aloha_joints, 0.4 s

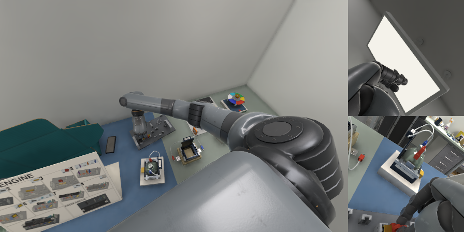R joints 46 19 -50 62 84 -98 -111, 496 -66 909, -3 0 -100, -90 44 3, 0, tips 17 39 123, 24 54 124, 6 45 64, -14 43 56. L joints 26 32 40 135 -141 19 -77, 368 298 1714, 26 -60 76, -39 -78 -48, 96, tips 17 13 122, 29 -106 123, 6 -107 125, -18 -107 121. Torso joints 831. Base. Head -30 54. Camera 113 -36 1576, 51 -29 -81, -50 -87 0
[0.457, 0.560, 0.704, 2.350, -2.453, 0.328, -1.336, 1.00, 0.017, 0.013, 0.122, 0.029, -0.106, 0.123, 0.006, -0.107, 0.125, -0.018, -0.107, 0.121, 0.809, 0.335, -0.881, 1.090, 1.459, -1.712, -1.946, 0.00, 0.017, 0.039, 0.123, 0.024, 0.054, 0.124, 0.006, 0.045, 0.064, -0.014, 0.043, 0.056, 0.831, 0.000, 0.000, 0.000, -0.524, 0.944]

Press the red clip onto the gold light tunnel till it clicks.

[0.458, 0.561, 0.697, 2.342, -2.457, 0.321, -1.338, 1.00, 0.017, 0.013, 0.122, 0.029, -0.106, 0.124, 0.006, -0.107, 0.125, -0.018, -0.107, 0.121, 0.819, 0.309, -0.890, 1.028, 1.451, -1.696, -1.980, 0.00, 0.021, 0.050, 0.119, 0.023, 0.043, 0.119, 0.006, 0.045, 0.064, -0.013, 0.043, 0.056, 0.830, 0.000, 0.000, 0.000, -0.523, 0.943]
